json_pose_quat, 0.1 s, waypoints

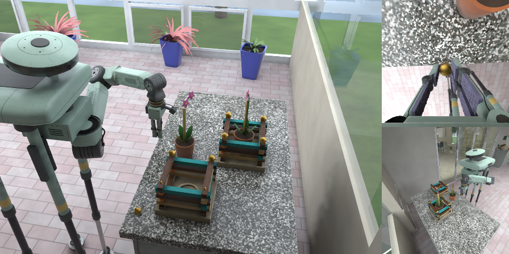R 478 169 69, 0 0 -100, -8 -100 0, 24. Base. Camera 809 -982 967, -13 80 -59, 99 16 0
{"arm": {"position": [0.478, 0.169, 0.069], "rotation": [0.001, -0.999, 0.038, -0.001], "gripper": 0.024}, "base": [0.000, 0.000, 0.000]}

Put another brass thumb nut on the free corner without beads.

{"arm": {"position": [0.479, 0.169, 0.069], "rotation": [0.000, -0.999, 0.038, -0.001], "gripper": 0.001}, "base": [-0.026, -0.043, 0.000]}
